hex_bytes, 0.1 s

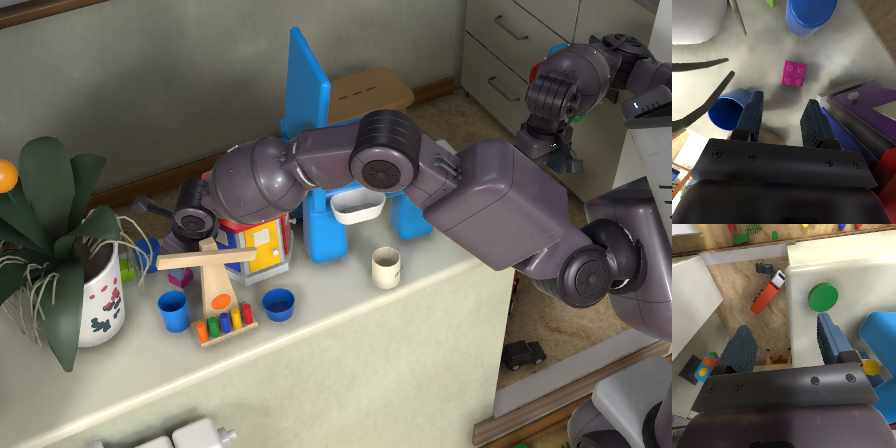R 338 1058 1203, 0 100 0, -86 0 -52, 75. L -317 1101 1042, -30 94 18, 55 2 83, 48. Camera 2064, -3 70 71, 100 4 0

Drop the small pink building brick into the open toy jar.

8008008008008008003467E18068778008008007DE
